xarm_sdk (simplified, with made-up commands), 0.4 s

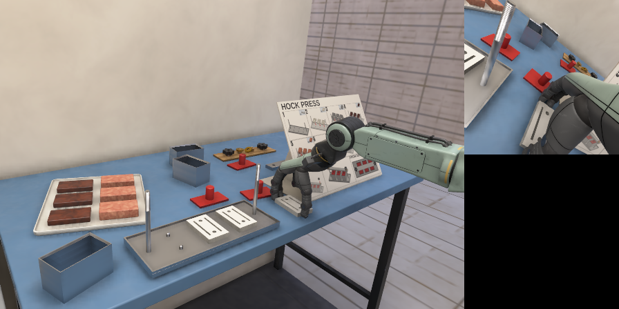R 553 -191 18, 1 -1 -100, 86 -51 1, 90, tips 19 2 149, 31 111 150, 8 111 150, -13 49 76. Base. Camera 333 654 448, 41 -85 -33, -89 -45 6
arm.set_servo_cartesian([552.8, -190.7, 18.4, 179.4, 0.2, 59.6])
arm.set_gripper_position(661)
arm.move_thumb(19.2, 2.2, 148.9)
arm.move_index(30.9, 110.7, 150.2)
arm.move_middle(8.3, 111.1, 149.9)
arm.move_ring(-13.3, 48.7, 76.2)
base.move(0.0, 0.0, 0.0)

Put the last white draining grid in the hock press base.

arm.set_servo_cartesian([552.8, -190.9, 20.8, 179.4, 0.2, 59.5])
arm.set_gripper_position(550)
arm.move_thumb(20.2, 18.0, 148.8)
arm.move_index(30.5, 101.9, 150.9)
arm.move_middle(8.2, 104.2, 149.9)
arm.move_ring(-13.3, 49.2, 71.2)
base.move(-0.2, 0.0, 0.0)
